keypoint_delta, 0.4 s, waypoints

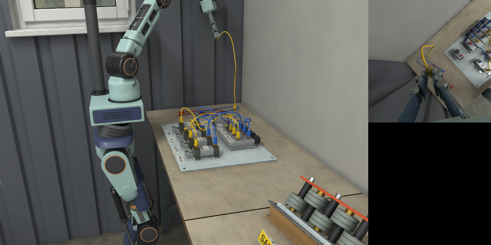R 171 158 1879, 27 96 -6, -26 2 -96, 13. Base. Camera 1454, -1 33 94, 100 3 0

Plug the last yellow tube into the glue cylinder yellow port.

R500500500496500487503500513 B500500500
